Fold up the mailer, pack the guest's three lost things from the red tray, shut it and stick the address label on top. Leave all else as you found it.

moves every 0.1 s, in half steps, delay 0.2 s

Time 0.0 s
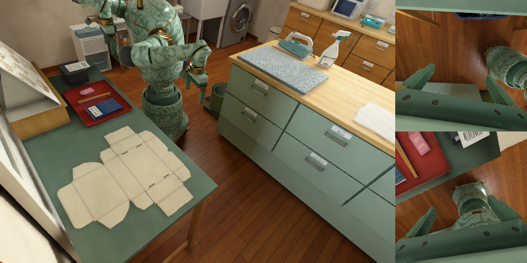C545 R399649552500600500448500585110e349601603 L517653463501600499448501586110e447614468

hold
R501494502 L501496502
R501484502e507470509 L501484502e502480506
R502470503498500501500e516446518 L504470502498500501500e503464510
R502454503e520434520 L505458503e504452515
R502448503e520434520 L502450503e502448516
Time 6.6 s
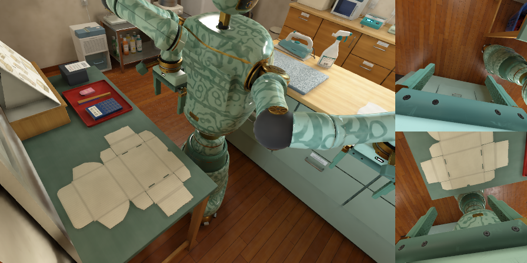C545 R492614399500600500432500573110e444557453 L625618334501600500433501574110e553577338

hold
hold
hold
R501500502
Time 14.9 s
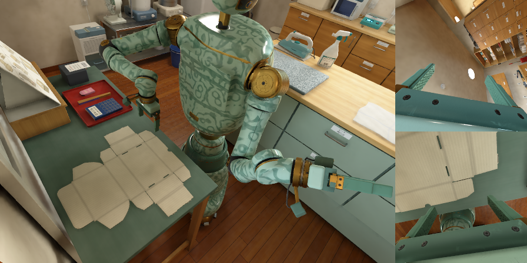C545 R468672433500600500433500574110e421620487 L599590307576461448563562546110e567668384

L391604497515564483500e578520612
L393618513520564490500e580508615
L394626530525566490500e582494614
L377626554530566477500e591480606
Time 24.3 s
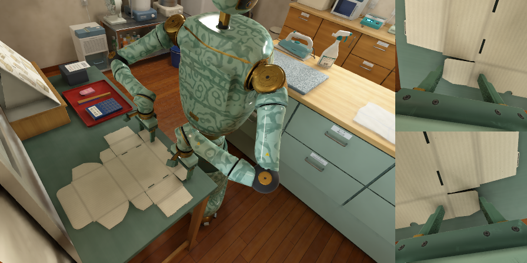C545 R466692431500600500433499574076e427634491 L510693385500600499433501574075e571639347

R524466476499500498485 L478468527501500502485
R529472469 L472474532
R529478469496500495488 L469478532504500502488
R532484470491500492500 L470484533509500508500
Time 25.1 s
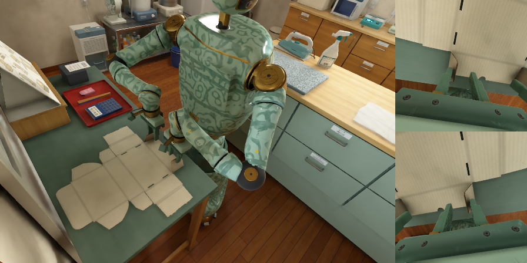C545 R475682421506600493433509574037e428632480 L500683396494600507433491574037e559637347

R514528486478500479496 L488530514522500521496
R511528491481500482500e520542555 L492530509519500518500
R506526495484500487500 L495526504514500514500
R503520498489500493500 L498518501507500509500
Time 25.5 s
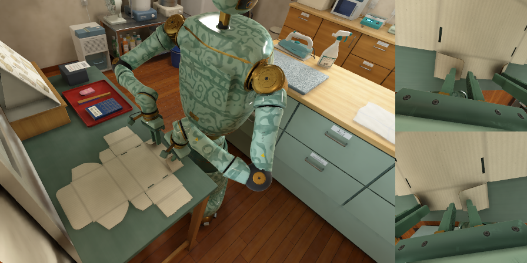C545 R479687417520595478436530571024e431640489 L497689400480595522436470571024e569645351

R502512499495500497500 L498512501
L500506500501500502500
R498498504502500503500 L502496499499500498503
R495484507510500510503 L506482495490500490500
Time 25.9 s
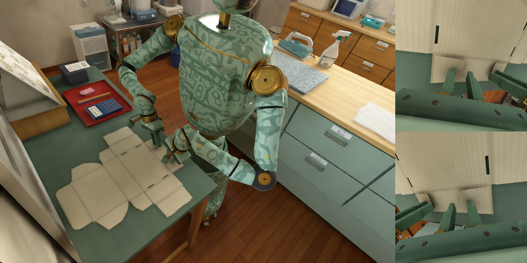C545 R479691416525593472438537569024e434645495 L496692400475593527438463569024e575648354

R489470511519500518500 L511470489481500482500
R477468523526500523500 L521468478475500479500
R467476536523502530500 L532476467468500479500
R458494551514502540500 L548494457459498487500
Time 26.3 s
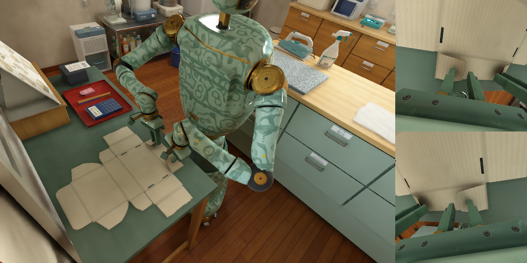C545 R478687418517597481435525572027e432642491 L498688398483597518435475572027e570645351

R461504551505502545493 L549504459456496499495
R478506530496502534500 L529506475468498508500
R492504509492500519496 L508504491482500509497
R498502501495500507500
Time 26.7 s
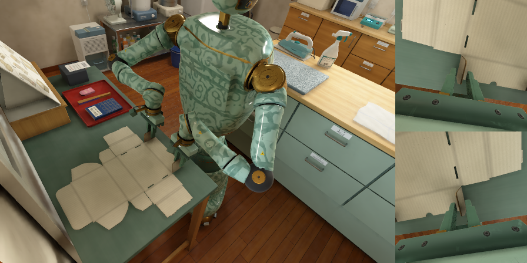C545 R470686427490599489433501574020e428635486 L506687390488599491433499574022e567640347

R500500500498500501484
hold
hold
hold
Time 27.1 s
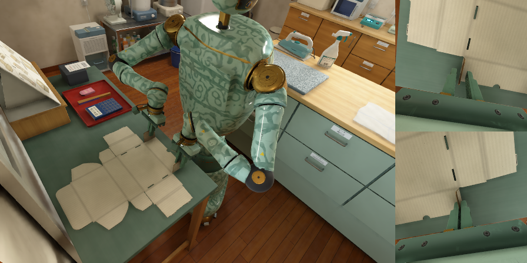C545 R470686428485598486433500574002e428635487 L507687390485598486433500574020e568640348

R497498500506500495500 L499496498500500500496
R492494496522500480500 L491492492e500500500
R485492491537500463500 L483488485
R480492485549502449500e494476469 L478486479
R478494482554502442500e503480455 L473488475
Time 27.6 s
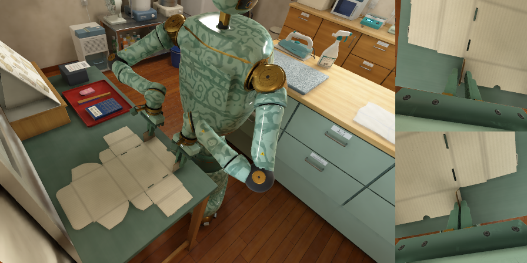C545 R469685427491599493433499574002e427633485 L506687389485598486433500574016e567640348

R480498480554502445500e510486441 L472494474
R481502482544502455500e517492441 L477498477
R487506487526502472500 L486500486
R492508493510502487500 L492498493
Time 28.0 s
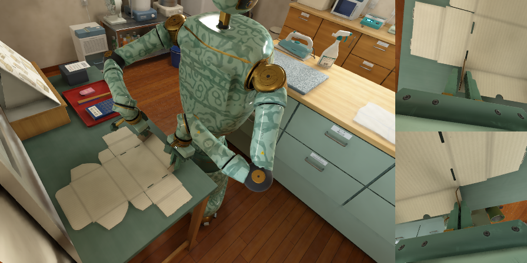C545 R465682424531591529432500574003e427627476 L500685384485598486433500574016e565639347

L497500500
R498510501500500500500 L498500501498500501484
L500500500
hold
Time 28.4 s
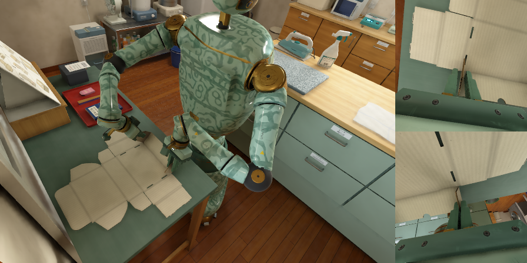C545 R464682422544581539433501574002e429626470 L498685382485598486433500574016e565638347

R497510502501500502500
R497510502501500502528
hold
hold
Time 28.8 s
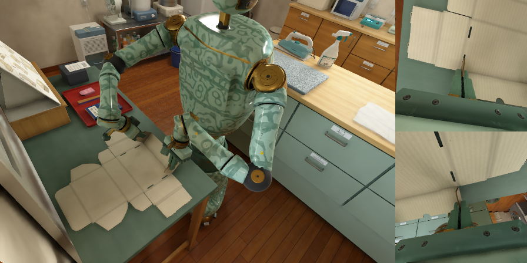C545 R464682421545581539433501574002e429627470 L498685383484598486433500574002e565639347

R503500500
R496492495497500505500 L499502498508500491500
R480480480488500514500 L493508491525500473500
R463466466479500525500 L486512486539498456500
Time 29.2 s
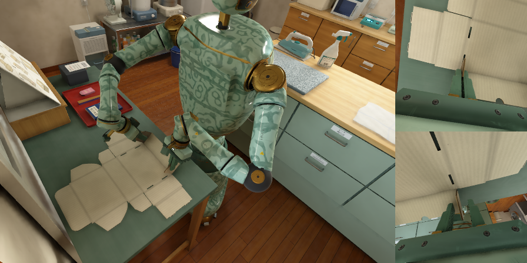C545 R463683422544581539433501574030e429627470 L498684382484598485433500575002e565638347

R456458461472500529500 L482520481548498444500
R456456461469500532500 L481526482551498442500e423486515
R464462467472498529500 L484528487546498449500e423496525
R476470476480500523500 L490524490534498463500e437498527
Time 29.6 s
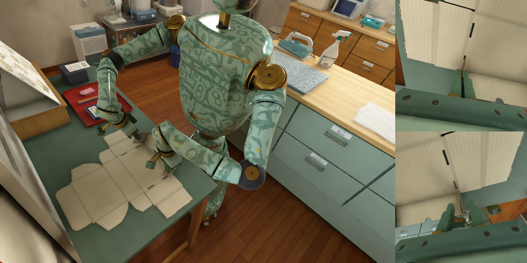C545 R456675415527593524433500575030e425621472 L495686379519597517434500575002e551632347

R489484489489500511500 L495516497515498483500
L500510500
L501508502497500502500
hold
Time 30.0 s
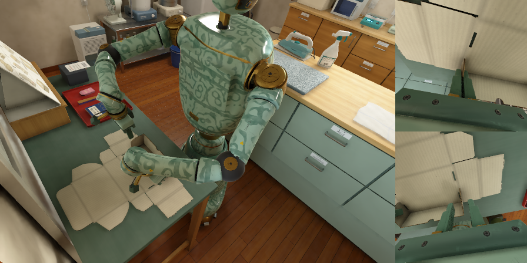C545 R451670411514598513433500574030e424618473 L493689377541583537433500574002e542631350

R498502501498500501506 L502506503490500510500
R497506505497500505500 L509496508471500531500
R495510509495500507512 L511488511459498542528
R493510511493500508500 L509492508474498528500
